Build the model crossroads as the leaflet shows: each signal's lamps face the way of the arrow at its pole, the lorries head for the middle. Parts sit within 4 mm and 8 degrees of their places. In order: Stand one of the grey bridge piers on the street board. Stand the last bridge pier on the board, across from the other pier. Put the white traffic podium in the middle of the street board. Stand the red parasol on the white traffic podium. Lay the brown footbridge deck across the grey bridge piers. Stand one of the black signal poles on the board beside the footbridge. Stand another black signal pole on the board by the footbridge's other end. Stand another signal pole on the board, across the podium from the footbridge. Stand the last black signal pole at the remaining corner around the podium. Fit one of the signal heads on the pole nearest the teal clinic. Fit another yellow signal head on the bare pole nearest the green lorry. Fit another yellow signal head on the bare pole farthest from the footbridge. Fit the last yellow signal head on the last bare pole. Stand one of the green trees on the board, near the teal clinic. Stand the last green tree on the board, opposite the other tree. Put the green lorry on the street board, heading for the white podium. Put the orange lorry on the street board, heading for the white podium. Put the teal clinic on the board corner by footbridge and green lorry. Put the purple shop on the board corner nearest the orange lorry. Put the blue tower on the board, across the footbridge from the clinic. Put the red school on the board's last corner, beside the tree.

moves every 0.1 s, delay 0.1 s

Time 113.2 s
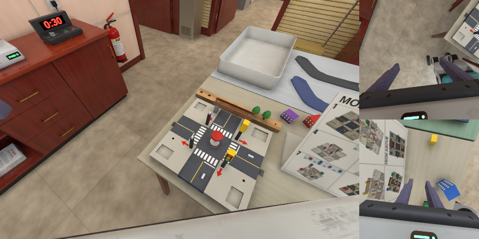C553 R635612251508600495447500415040e616538181 L409548288500600500599500513128e376490221

R521505479501500501500e498428508
R523504479501500502500e499435515
R525505478502500502500e498456515
R530506472502500502500e497475509
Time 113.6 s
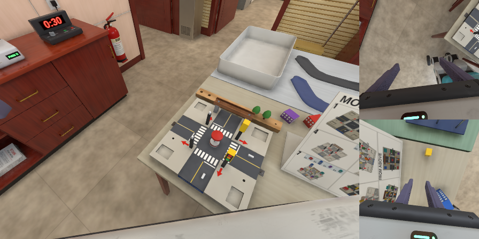C553 R644614242505600496447499415040e615512183 L409548288500600500599500513128e377489221

R533508468502500503500e499492503
R530509471502499503500e503498504
R524510478e506499507
R515510485500500501500e507497510
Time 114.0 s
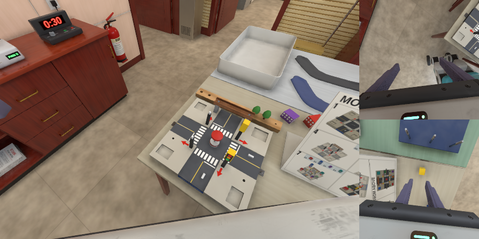C553 R658618229500600500448500415040e615506186 L409547288500600500599500513128e377489221

R508510492e507497510
R504506496e504497506
hold
hold
